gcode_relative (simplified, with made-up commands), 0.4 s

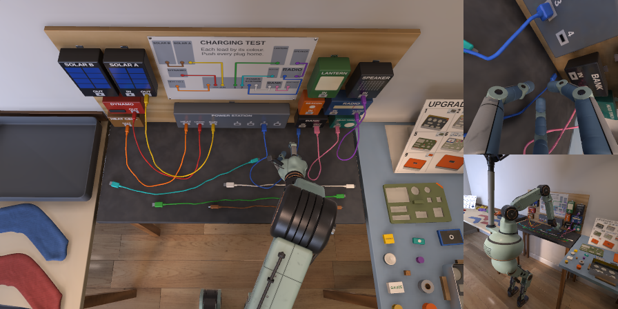R 608 -143 811, 81 1 -59, 30 -87 40, 25, tips 0 -21 146, 18 11 146, -18 10 146. Base. Camera 178 31 1877, 35 2 -94, 9 -100 1

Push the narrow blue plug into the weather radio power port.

G91 G1 X26.2 Y0.7 Z-2.5 A0.0 B0.0 C0.0 S25.6
